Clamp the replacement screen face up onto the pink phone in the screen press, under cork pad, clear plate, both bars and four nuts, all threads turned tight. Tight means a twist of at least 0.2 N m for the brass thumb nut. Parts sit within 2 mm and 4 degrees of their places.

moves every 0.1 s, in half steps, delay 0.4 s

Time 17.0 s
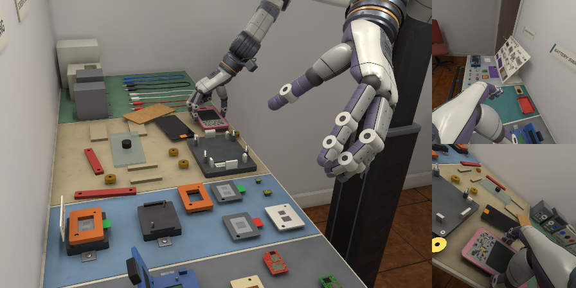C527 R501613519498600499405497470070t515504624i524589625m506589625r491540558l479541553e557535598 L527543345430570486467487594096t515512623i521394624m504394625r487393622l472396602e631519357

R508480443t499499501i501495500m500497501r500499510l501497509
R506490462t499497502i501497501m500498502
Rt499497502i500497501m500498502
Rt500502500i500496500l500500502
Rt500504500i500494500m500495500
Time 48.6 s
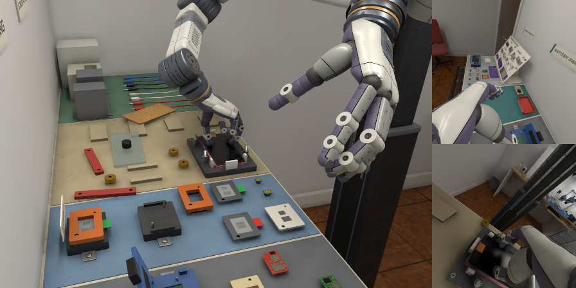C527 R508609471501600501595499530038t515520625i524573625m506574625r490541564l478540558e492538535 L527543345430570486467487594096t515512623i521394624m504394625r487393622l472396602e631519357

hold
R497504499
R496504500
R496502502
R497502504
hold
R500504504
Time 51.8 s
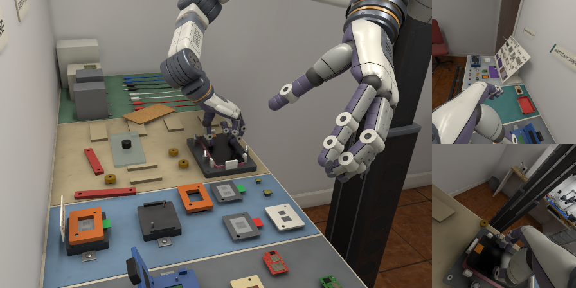C527 R509609470501600501595499531040t515519624i523573625m506574625r490541564l478540558e493538535 L527543345430570486467487594096t515512623i521394624m504394625r487393622l472396602e631519357

R500504496
R503502496
R504502498
R504504500
hold
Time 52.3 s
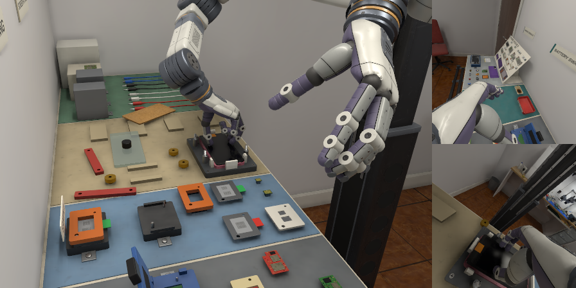C527 R509609470501600501595499530039t515520624i524575626m506574625r490541564l478540558e493538535 L527543345430570486467487594096t515512623i521394624m504394625r487393622l472396602e631519357

R499504503
hold
hold
hold
R499504503
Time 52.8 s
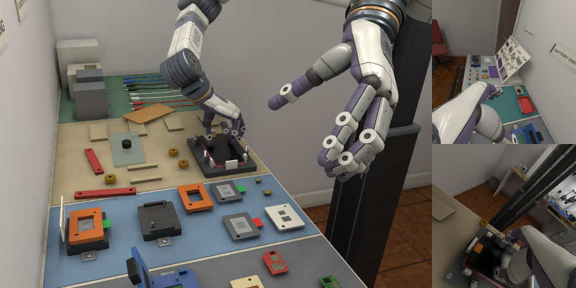C527 R509609470501600501595499531040t515519624i524574625m506574625r490541564l478540558e493539534 L527543345430570486467487594096t515512623i521394624m504394625r487393622l472396602e631519357

hold
R501502502
R505502502
R507504501
hold
R504502498
R501502497
R500504496
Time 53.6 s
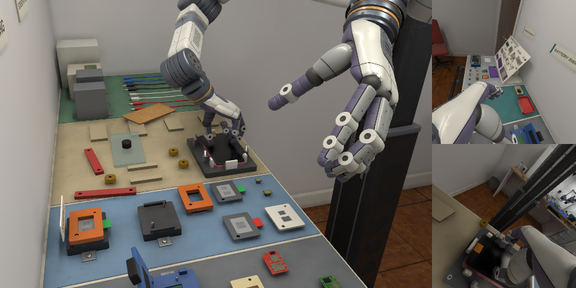C527 R510609470501600501595499531040t515519624i524574625m506574625r490541564l478540558e493539535 L527543345430570486467487594096t515512623i521394624m504394625r487393622l472396602e631519357

R496504497
R495504498
R494502501m500501500
R495504503
R495504504
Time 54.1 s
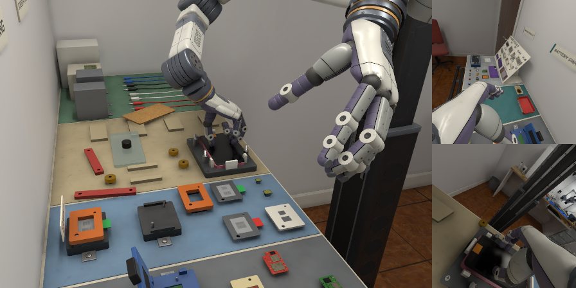C527 R510609470500600501595499530040t516519624i524574626m506574625r490541564l478540558e493539535 L527543345430570486467487594096t515512623i521394624m504394625r487393622l472396602e631519357

R498502505t500499500i500501500r500500502l501500501
R503502505t500498500
R504502505m501501501r500499501
R505502502
R506504499
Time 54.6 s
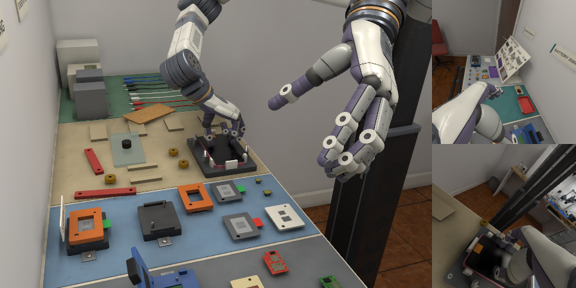C527 R509610470501600501595499530040t515520624i524574626m506574625r490541564l478540558e493539535 L527543345430570486467487594096t515512623i521394624m504394625r487393622l472396602e631519357

R505504496m500502501
Rm500503501
R498502496t499501500m500501500
R496502500
Rm500499500
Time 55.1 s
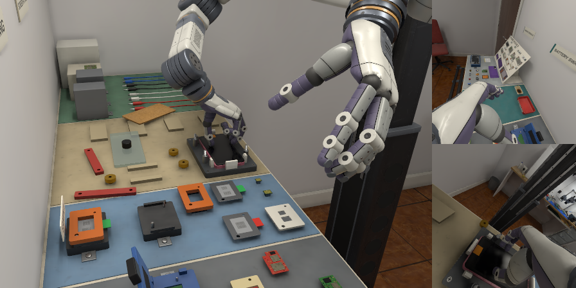C527 R510610471501600501595499530042t515518624i524575626m507574625r490540566l479540559e493539535 L527543345430570486467487594096t515512623i521394624m504394625r487393622l472396602e631519357

Rt498501500
hold
hold
R500498500t499500500
R499496498
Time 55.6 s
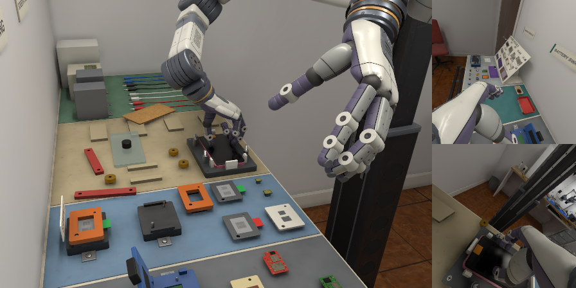C527 R510610470500600501595500530041t515519624i524575626m507575626r490540566l479540559e493539535 L527543345430570486467487594096t515512623i521394624m504394625r487393622l472396602e631519357

R495496498
R490496498498500501500t500499500
R487496500
R487498502
R489500501
R494502501
hold
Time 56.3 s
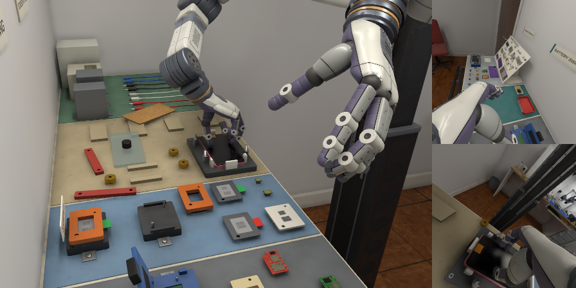C527 R509609470500600500595500530041t514519624i524575626m507575626r490540566l479540559e493538535 L527543345430570486467487594096t515512623i521394624m504394625r487393622l472396602e631519357

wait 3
R500502500
R500504500
R500504500
R500504500
R500506500
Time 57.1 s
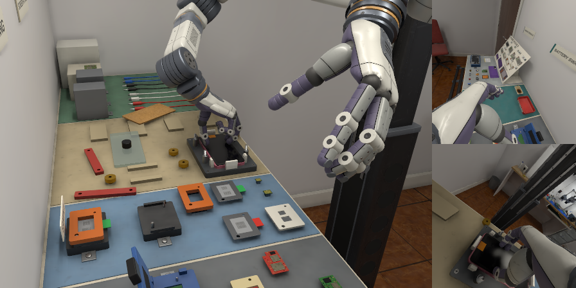C527 R507609470500600500595500530042t514518624i524575626m507575626r490540566l479540559e492538535 L527543345430570486467487594096t515512623i521394624m504394625r487393622l472396602e631519357

R499506498
R496504497
Rm499501500
R496502497
hold
R499504498t501500500
R502504499
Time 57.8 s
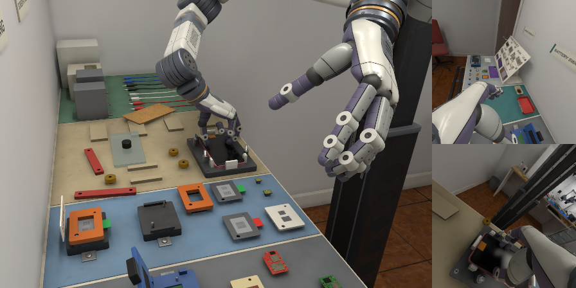C527 R507610470500600500595500531042t514518624i524575625m507575625r490540566l479540559e492538535 L527543345430570486467487594096t515512623i521394624m504394625r487393622l472396602e631519357

Rm501500500
R503502501
hold
R502504504
hold
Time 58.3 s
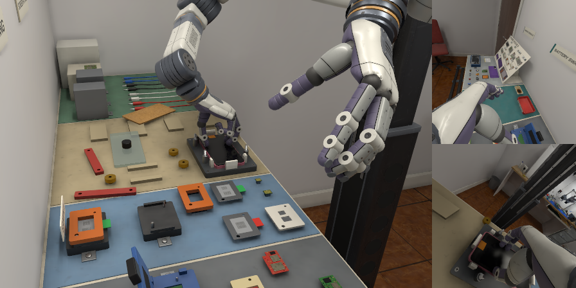C527 R507610470500600500595500530042t515518624i524575626m506575625r490540566l479540559e492538534 L527543345430570486467487594096t515512623i521394624m504394625r487393622l472396602e631519357

R500504504
R497502504
R496504502
R496504500
hold
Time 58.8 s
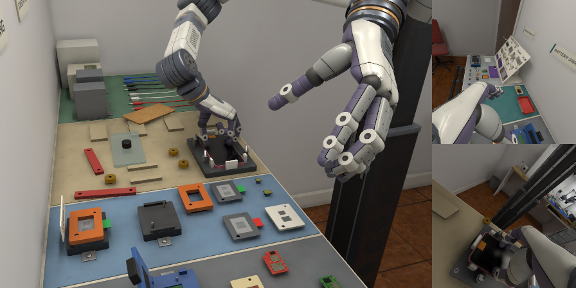C527 R507610470500600500595500530042t515518624i524574625m507575625r490540566l479540559e492538535 L527543345430570486467487594096t515512623i521394624m504394625r487393622l472396602e631519357

R498504496
hold
R500502500i500500499
R501502502t499500500
Rt499500501
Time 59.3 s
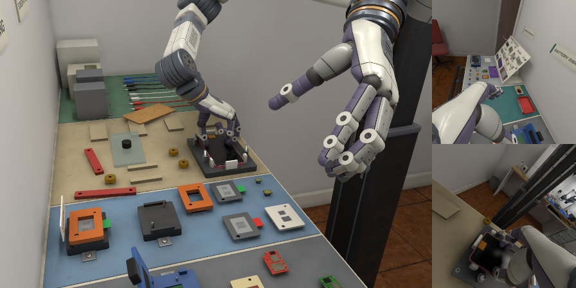C527 R506610470500600500595500530042t515519624i524575625m507575625r490540566l479540559e492538535 L527543345430570486467487594096t515512623i521394624m504394625r487393622l472396602e631519357

Ri500500501
Ri500500501
Rt499500500
R500500500t499494500i500505500m500505500
R500496500t499480499i500517500m500517500
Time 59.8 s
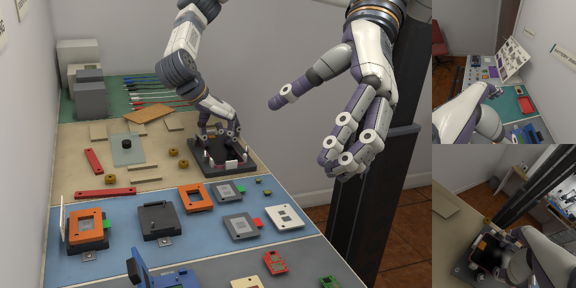C527 R506610470500600500595500530042t515519625i524575625m507575625r490540566l479540559e492538535 L527543345430570486467487594096t515512623i521394624m504394625r487393622l472396602e631519357

R500488500t499472498i500521500m500520500
R498474501t500482499i500515500
R497462504500502500500t501495500
R488456512500506500500
R475458526500512500500t501503500
R455470544498522501500
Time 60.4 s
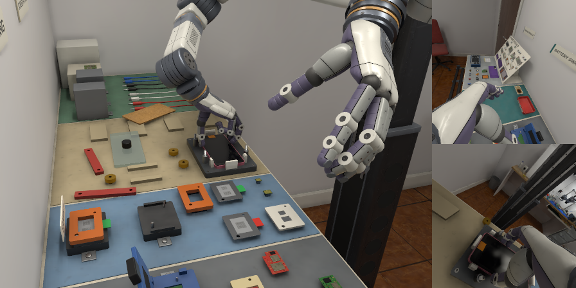C527 R507609470500600500595500531074t514502625i524591626m507590625r490540566l479540559e492538535 L527543345430570486467487594096t515512623i521394624m504394625r487393622l472396602e631519357

R439482563497530499500
R426494578497538499500
R418498584498542501500
R417500585498542501500
R418500584498542501500
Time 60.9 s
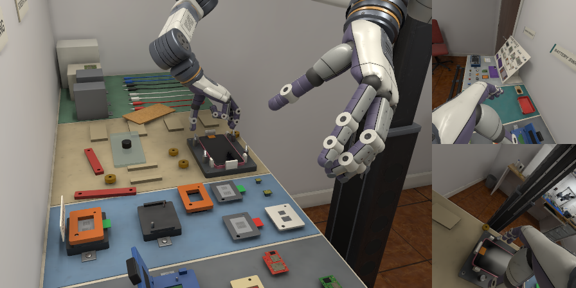C527 R502600474499600499597501523084t515497624i524597626m507596625r490540566l479540559e490534543 L527543345430570486467487594096t515512623i521394624m504394625r487393622l472396602e631519357

R417500585498542501500e512470565
R417502585498542501500e512470557
R416500587499542503500
R419502586499540503500
R421504580499540503500
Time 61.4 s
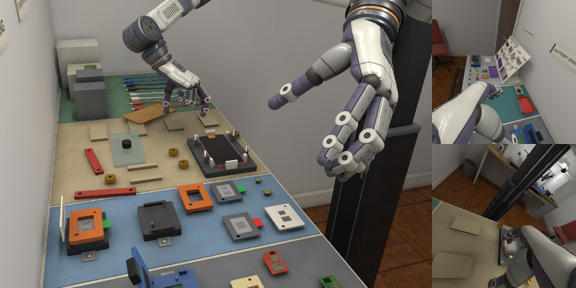C527 R483599494499600498599501489084t515497624i524597626m507596625r490540566l479540559e492528563 L527543345430570486467487594096t515512623i521394624m504394625r487393622l472396602e631519357

R427506573498538501500
R442514559498530501500
R458524542499520503500
R477534522501510502500
R491534509
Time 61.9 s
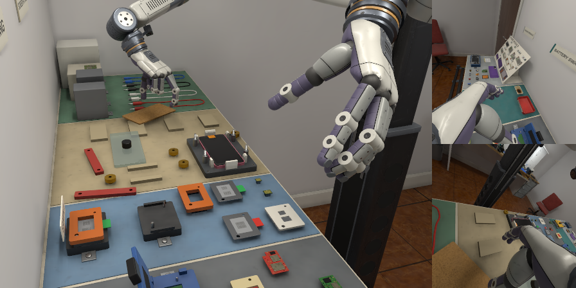C527 R463599514497600497590501456084t515497624i524597626m507596625r490540566l479540559e495523574 L527543345430570486467487594096t515512623i521394624m504394625r487393622l472396602e632519357

R498528501500502500500
R500518500
R500510500
hold
hold
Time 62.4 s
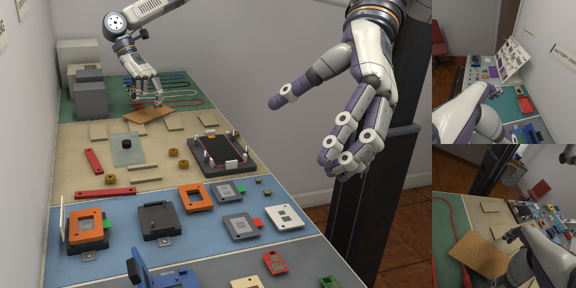C527 R453605524496600497581501442084t515497624i524597626m507596625r490540566l479540559e496524573 L527543345430570486467487594096t515512623i521394624m504394625r487393622l472396602e631519357

hold
R500508500
R500516500503500501500
R500528500
R500534500
R502532499501500502500
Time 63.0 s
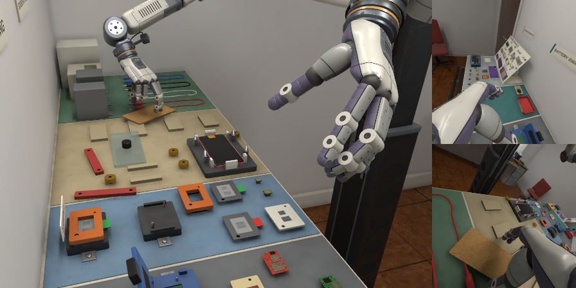C527 R453607524496600497581502441084t515497624i524597626m507596625r490540566l479540559e496525573 L527543345430570486467487594096t515512623i521394624m504394625r487393622l472396602e631519357

R502522499
hold
R500504500
hold
hold
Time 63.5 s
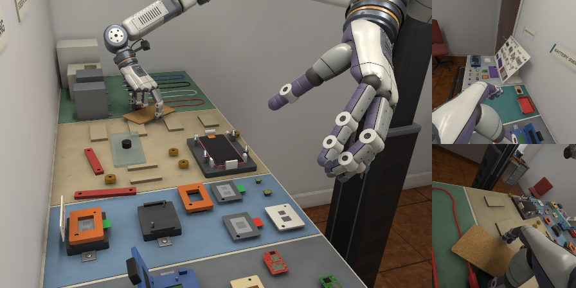C527 R453614524495600498581503441084t515497624i524597626m507596625r490540566l479540559e496528569 L527543345430570486467487594096t515512623i521394624m504394625r487393622l472396602e631519357

hold
Rt500506500i500496499m500495500
hold
Rt500506500i500496500m500495500
Rt500506500i500494500m500495500
Rt500502500i500493500m500499500
Ri500499500
